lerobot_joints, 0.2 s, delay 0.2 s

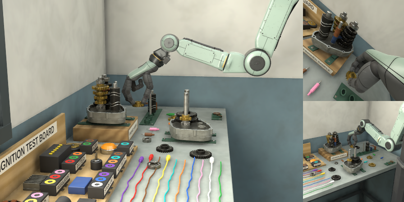R joints -25 12 96 5 -71 -8, 589 277 103, 1 0 -100, 84 54 1, 26, tips 19 36 147, 30 77 149, 8 84 149, -14 51 68. Torso joints 788. Base. Camera -442 1617 457, 57 -79 -21, -81 -58 0
{"j1.pos": -25.0, "j2.pos": 11.8, "j3.pos": 96.1, "j4.pos": 5.0, "j5.pos": -70.6, "j6.pos": -8.1, "grip.pos": 22, "thumb_x.pos": 18.7, "thumb_y.pos": 35.9, "thumb_z.pos": 146.6, "index_x.pos": 30.0, "index_y.pos": 76.9, "index_z.pos": 148.6, "middle_x.pos": 8.0, "middle_y.pos": 84.4, "middle_z.pos": 149.4, "ring_x.pos": -13.6, "ring_y.pos": 51.3, "ring_z.pos": 67.6, "t1.pos": 788.2, "forward.pos": 0.0, "left.pos": 0.0, "turn_left.pos": 0.0}

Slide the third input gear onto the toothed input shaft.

{"j1.pos": -32.0, "j2.pos": 5.2, "j3.pos": 112.3, "j4.pos": 3.1, "j5.pos": -80.5, "j6.pos": -4.6, "grip.pos": 9, "thumb_x.pos": 24.5, "thumb_y.pos": 73.3, "thumb_z.pos": 129.3, "index_x.pos": 27.9, "index_y.pos": 60.7, "index_z.pos": 142.2, "middle_x.pos": 6.9, "middle_y.pos": 63.6, "middle_z.pos": 140.2, "ring_x.pos": -13.6, "ring_y.pos": 51.0, "ring_z.pos": 67.7, "t1.pos": 788.3, "forward.pos": -0.2, "left.pos": 0.0, "turn_left.pos": 0.0}
